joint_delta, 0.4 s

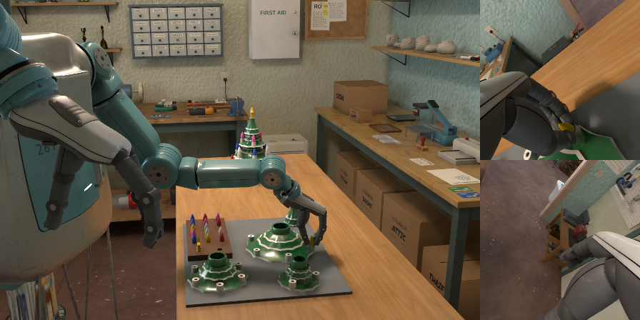R joints 48 67 -17 119 68 -96 33, 429 -371 413, 0 0 -100, 100 0 0, 96, tips 15 -12 123, 21 106 124, 4 106 125. L joints 24 16 6 68 -4 -59 29, 532 436 46, 0 0 -100, -81 -58 0, 7, tips 14 -34 124, 24 -58 126, 6 -56 125. Torso joints 510. Base. Camera 707 -797 619, -28 92 -28, 96 28 -2

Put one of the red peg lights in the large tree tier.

L500500500500500500500513t501505500i500493499m500492500 B500500500
